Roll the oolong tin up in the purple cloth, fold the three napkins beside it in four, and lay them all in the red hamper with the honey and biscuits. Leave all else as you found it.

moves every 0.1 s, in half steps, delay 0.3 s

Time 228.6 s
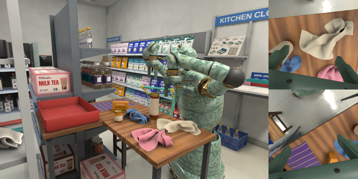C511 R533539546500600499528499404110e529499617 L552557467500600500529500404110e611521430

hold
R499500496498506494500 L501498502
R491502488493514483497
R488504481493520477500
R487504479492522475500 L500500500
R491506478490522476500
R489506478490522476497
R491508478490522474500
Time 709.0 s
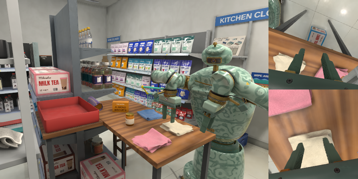C511 R545580445500600500445500583045e539532517 L573572404485597519427502432040e648548388

R508538488
R506532493501498502500
R503526497
R504524499
R503520501
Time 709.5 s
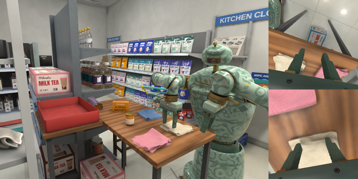C511 R546586443500600501444499583055e539535515 L573572404485597519427502432040e648548388

R501516502
R498520501
R498516501
hold
hold
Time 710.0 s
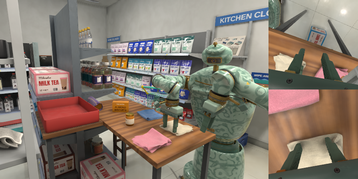C511 R546592443499600501444498583055e539538514 L573572404485597519427502432040e648548388

hold
R501506502
R501506502502500499493
hold
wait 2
R501506502501500502493
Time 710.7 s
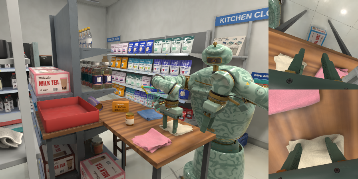C511 R546592443500600500444500583049e539540515 L573572404485597519427502432040e648548388

hold
R501506502500500500493
hold
R501506502502500499494
hold
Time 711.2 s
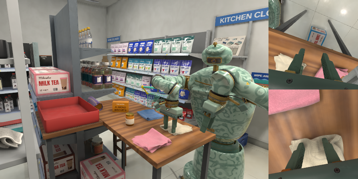C511 R546592443499600500444499583042e539539515 L573572404485597519427502432040e648548388

R501506502501500502494
hold
R499506503502500499495
R499506503502500499500
R499506503500500500496
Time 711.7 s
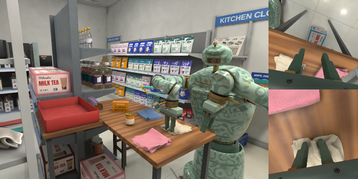C511 R546592443499600500444499583025e539539515 L573572404485597519427502432040e648548388

hold
R500506500501500502495
hold
R501506502502500499495
hold
